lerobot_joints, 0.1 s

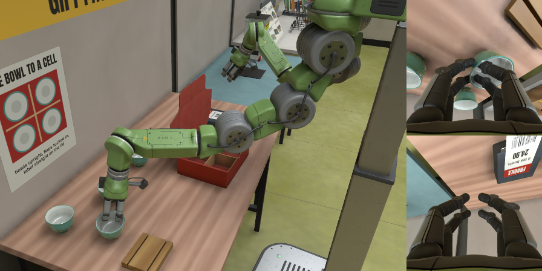R joints 17 -5 38 95 138 126 40, 551 -325 219, 46 -8 -89, 18 98 0, 14, tips 19 -15 146, 18 15 146, -18 15 146, -18 -15 147. L joints 34 21 31 40 26 -95 -56, 550 524 55, 14 15 -98, -62 78 3, 0, tips 18 8 145, 18 -6 145, -18 -8 145, -18 6 146. Torso joints 781. Base. Camera -55 1131 830, 39 -77 -51, -89 -46 3
{"right_j1.pos": 16.8, "right_j2.pos": -4.5, "right_j3.pos": 38.2, "right_j4.pos": 95.2, "right_j5.pos": 138.3, "right_j6.pos": 126.4, "right_j7.pos": 40.3, "right_grip.pos": 11, "right_thumb_x.pos": 18.7, "right_thumb_y.pos": -15.4, "right_thumb_z.pos": 146.4, "right_index_x.pos": 18.4, "right_index_y.pos": 15.1, "right_index_z.pos": 146.3, "right_middle_x.pos": -18.4, "right_middle_y.pos": 15.0, "right_middle_z.pos": 146.4, "right_ring_x.pos": -18.4, "right_ring_y.pos": -14.8, "right_ring_z.pos": 147.0, "left_j1.pos": 33.6, "left_j2.pos": 20.6, "left_j3.pos": 30.6, "left_j4.pos": 40.0, "left_j5.pos": 25.7, "left_j6.pos": -94.8, "left_j7.pos": -56.3, "left_grip.pos": 0, "left_thumb_x.pos": 17.6, "left_thumb_y.pos": 7.5, "left_thumb_z.pos": 145.1, "left_index_x.pos": 18.4, "left_index_y.pos": -5.6, "left_index_z.pos": 145.2, "left_middle_x.pos": -18.4, "left_middle_y.pos": -7.9, "left_middle_z.pos": 144.9, "left_ring_x.pos": -18.4, "left_ring_y.pos": 6.0, "left_ring_z.pos": 145.7, "t1.pos": 780.6, "forward.pos": 0.0, "left.pos": 0.0, "turn_left.pos": 0.0}

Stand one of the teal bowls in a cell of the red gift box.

{"right_j1.pos": 16.9, "right_j2.pos": -4.6, "right_j3.pos": 38.3, "right_j4.pos": 95.3, "right_j5.pos": 138.3, "right_j6.pos": 126.5, "right_j7.pos": 40.2, "right_grip.pos": 12, "right_thumb_x.pos": 18.7, "right_thumb_y.pos": -15.6, "right_thumb_z.pos": 146.4, "right_index_x.pos": 18.4, "right_index_y.pos": 15.2, "right_index_z.pos": 146.3, "right_middle_x.pos": -18.4, "right_middle_y.pos": 15.1, "right_middle_z.pos": 146.4, "right_ring_x.pos": -18.4, "right_ring_y.pos": -14.7, "right_ring_z.pos": 147.0, "left_j1.pos": 33.4, "left_j2.pos": 17.8, "left_j3.pos": 36.1, "left_j4.pos": 42.1, "left_j5.pos": 29.2, "left_j6.pos": -101.7, "left_j7.pos": -53.9, "left_grip.pos": 0, "left_thumb_x.pos": 18.2, "left_thumb_y.pos": -20.4, "left_thumb_z.pos": 126.0, "left_index_x.pos": 18.4, "left_index_y.pos": 33.2, "left_index_z.pos": 115.2, "left_middle_x.pos": -18.4, "left_middle_y.pos": 31.1, "left_middle_z.pos": 116.0, "left_ring_x.pos": -18.4, "left_ring_y.pos": -34.7, "left_ring_z.pos": 113.8, "t1.pos": 780.6, "forward.pos": 0.0, "left.pos": 0.1, "turn_left.pos": 0.0}
